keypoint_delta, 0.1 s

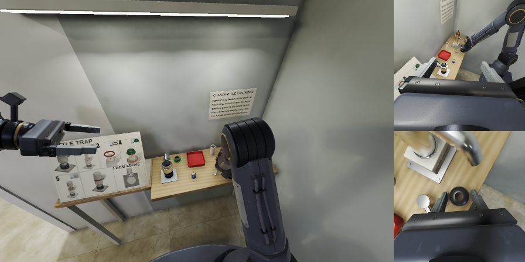R 198 664 443, 34 88 34, 71 -1 -71, 58. L -306 260 292, 82 43 39, 48 -12 -87, 110. Base. Camera 684, 0 62 79, 100 0 0

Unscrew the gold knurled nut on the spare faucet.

R499469502502500499499501496 L500500500500500500500500500 B500500500
